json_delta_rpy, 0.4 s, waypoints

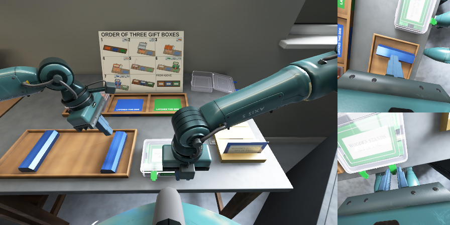R 304 -41 54, 0 0 -100, 2 -100 0, 18. L 418 191 112, 2 -27 -96, -100 -2 -2, 0. Base. Head 0 43. Camera 112 0 477, 73 0 -68, 0 -100 0

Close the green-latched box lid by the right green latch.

{"right": {"position": {"x": -0.2, "y": 0.1, "z": -0.2}, "grip": 0.27}, "left": {"position": {"x": 0.0, "y": -0.2, "z": 0.2}}, "base": {"forward": -0.1, "left": 0.1, "turn_left": 0.0}}
